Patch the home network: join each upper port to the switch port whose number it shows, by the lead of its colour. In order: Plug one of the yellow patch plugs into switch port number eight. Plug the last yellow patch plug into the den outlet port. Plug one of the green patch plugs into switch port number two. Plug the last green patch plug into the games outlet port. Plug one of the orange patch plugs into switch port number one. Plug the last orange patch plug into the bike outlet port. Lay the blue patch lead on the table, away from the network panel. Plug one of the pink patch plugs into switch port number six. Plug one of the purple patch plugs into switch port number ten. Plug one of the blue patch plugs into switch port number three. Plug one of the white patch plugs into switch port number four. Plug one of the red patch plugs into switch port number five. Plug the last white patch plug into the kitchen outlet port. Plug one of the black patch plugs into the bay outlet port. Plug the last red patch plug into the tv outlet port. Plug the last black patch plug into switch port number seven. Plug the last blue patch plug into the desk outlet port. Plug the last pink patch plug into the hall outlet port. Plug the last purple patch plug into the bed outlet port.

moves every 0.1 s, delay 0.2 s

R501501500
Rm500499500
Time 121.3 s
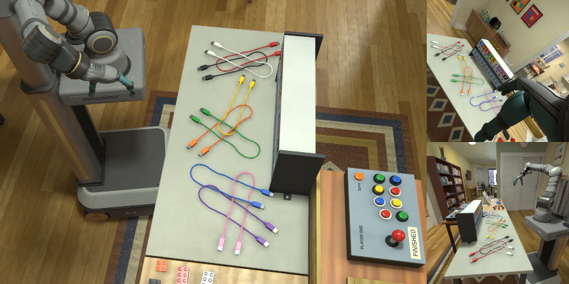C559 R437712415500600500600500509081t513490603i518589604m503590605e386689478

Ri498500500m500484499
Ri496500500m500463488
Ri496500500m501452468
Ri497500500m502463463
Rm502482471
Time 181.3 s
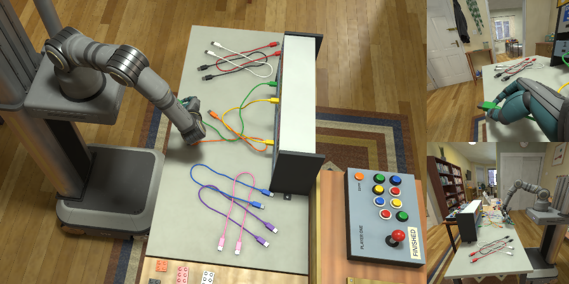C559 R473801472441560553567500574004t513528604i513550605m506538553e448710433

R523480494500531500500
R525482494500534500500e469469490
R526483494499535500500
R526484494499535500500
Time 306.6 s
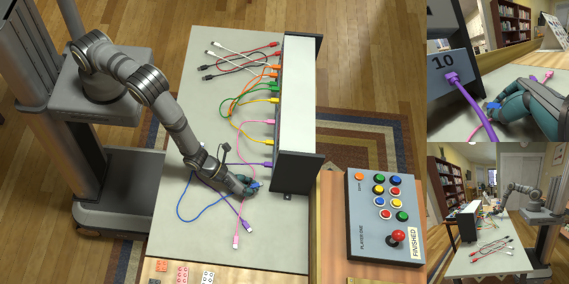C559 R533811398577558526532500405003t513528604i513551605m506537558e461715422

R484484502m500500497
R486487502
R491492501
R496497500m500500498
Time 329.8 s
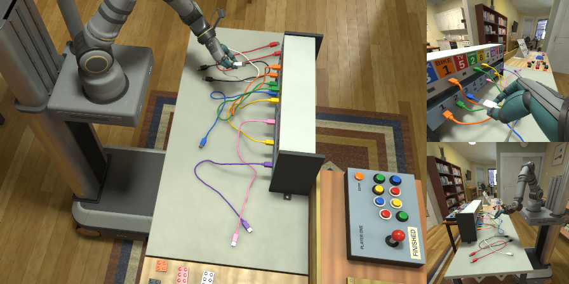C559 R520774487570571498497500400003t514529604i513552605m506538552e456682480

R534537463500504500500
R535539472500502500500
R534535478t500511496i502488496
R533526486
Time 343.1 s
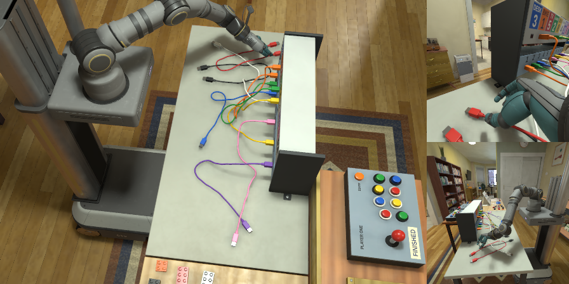C559 R552802534561574527541499409016t512519604i513559605m505536563e473721499

R506505502t500501500i500499500
R512509505t501505499i501495499m500500499
R520516510501500501500t500502500i500498500m500501500
R525520513t500502500i500498500
R524522513t500505499i500495499m500500499
R520522510501499500500t500499500i500499500m499500500
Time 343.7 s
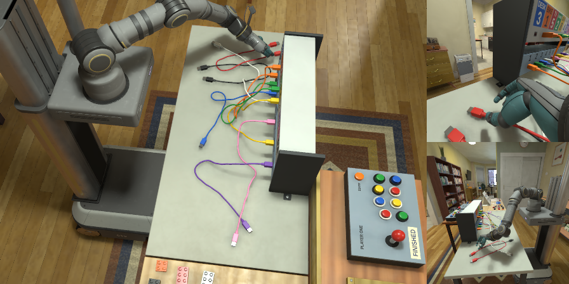C559 R556804535561574528541500409012t513522604i513557605m505537562e473729500

R514519507t500504499i500496499m500500499
R510515505t500498501i500502501m500500501
Ri499502501
hold
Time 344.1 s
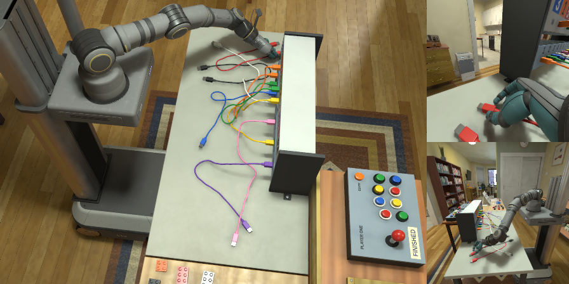C559 R561810538560574528542501409009t513524604i513554605m505537562e472741502

hold
Rt500503500i500496500
Rt500506500i501493500
hold
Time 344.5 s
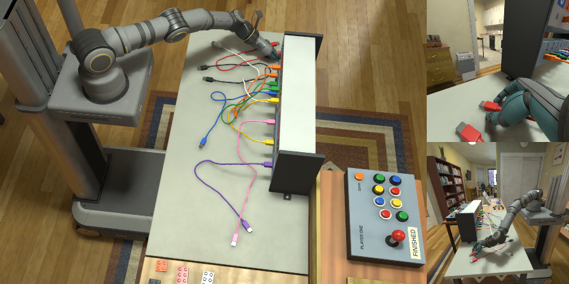C559 R562811538561574529542501409012t513522605i513556606m505536563e471742502

Rt500505500i501493500
Rt500501499i500496499
Rt500505499i501493498m500500499
Rt500509497i501490496m500500497
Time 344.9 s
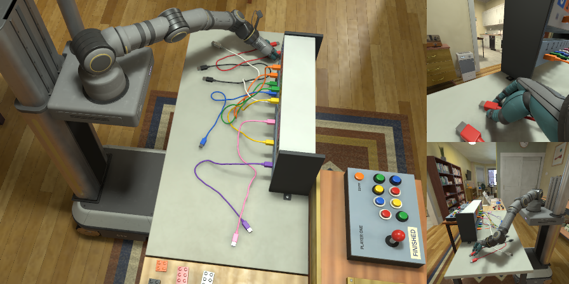C559 R562811538561574529542501409005t513526605i513550606m505537563e471742502

Rt500507498i501494498
R504502502t500506498i500496498m500500497
R504495501m500500497
R503488501
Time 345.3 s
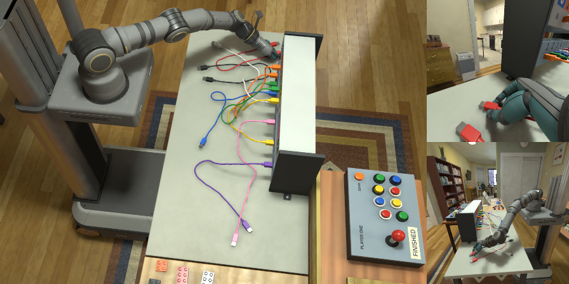C559 R562811538561574529542501409004t513526604i513550606m505537560e471742502

R503481501m500500497
R503480501
R503486501
hold
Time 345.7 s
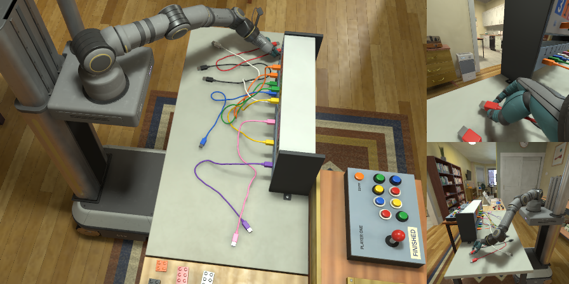C559 R562806538561574529542501409004t513527604i513550605m505537557e473736501

hold
hold
hold
R498498498500502500500
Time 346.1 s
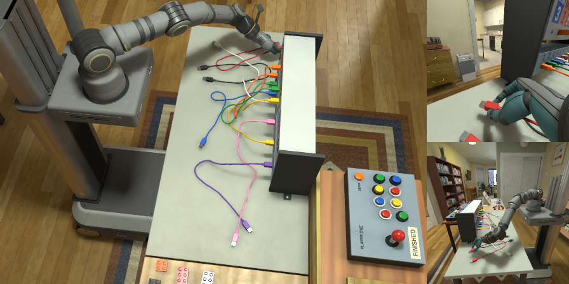C559 R562804538561574529542501409004t513527604i513550605m505537556e473734501

R491493494500504500500
R479485487500508499500
R469478481500512499500
R461472476500515499500i501494499
R457469473500516499500t501506498i501493498m500500499
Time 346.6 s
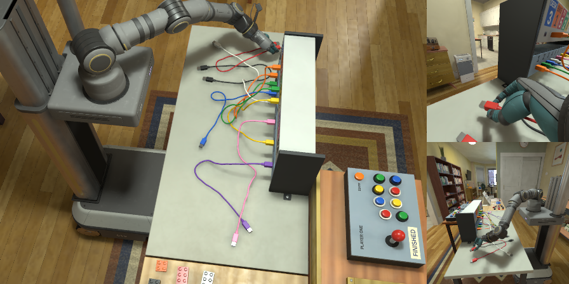C559 R557801536563574526538501407004t513527604i513550605m505537556e473725500

R457470468500516499500t501507498i502491497
R460473463500515499500t501509498i502490497m500500498
R465478454500514499500t501510498
R470483447500512499500t501511497i501489497m500501498
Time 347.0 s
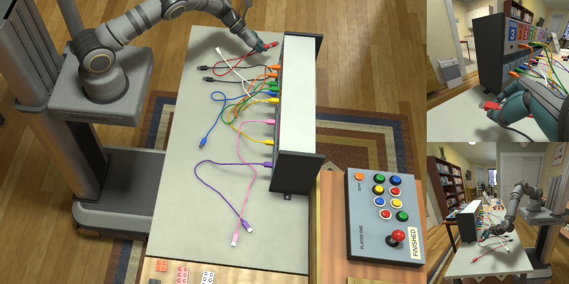C559 R544791527567572515522501402004t513526604i514549605m505537555e470709496

R474486441500510500500i501489496
R477488439499509500500
R478490439499509500500m500500499
R478490439500509500500
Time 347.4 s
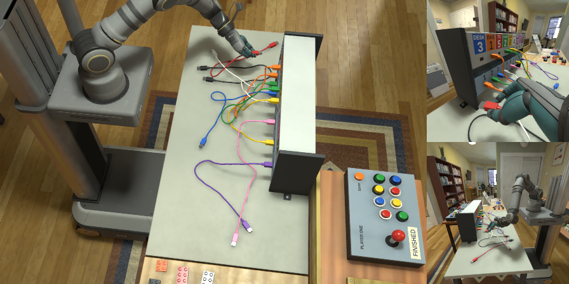C559 R534785511570571507510501400004t513527604i513549606m505538553e467696489

R478490439500509500500
R479490439500509499500t501509497i501491497
R479491439500509499500t502510497i502490497
R479491440500508499500t502511496i502490496
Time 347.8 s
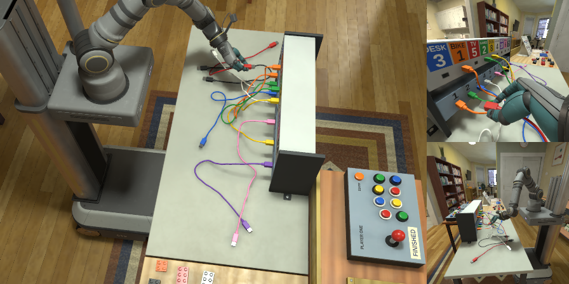C559 R526781491570571501500501400004t513527604i513549605m505538553e462687482

R481492440500508500500t501509497i501491497
R484495439499507500500t500506498i500494498
R492500439t500505499i500496499m500500501
R500507441500503500500t500505499m500500502
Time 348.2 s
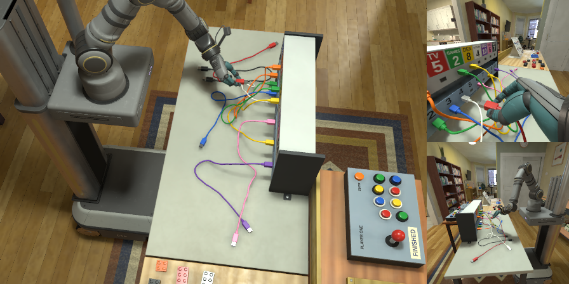C559 R519778472571570495492501400004t513527604i513549605m505538553e456681475

R514514450m500500503
R527520463i501495498
R537526483
R542530500t500506498i501494498
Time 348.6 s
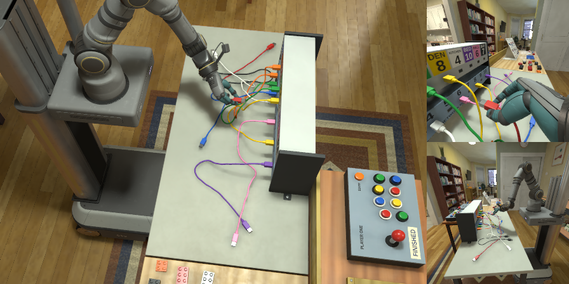C559 R520779454571570492488500401005t513526604i513550606m505537555e458682470

R540530513t500508498i501493498m500500499
R537528519i501491497
R532521517500500500500t500509498i501490497m500500498
R527514511t500510497i502489496
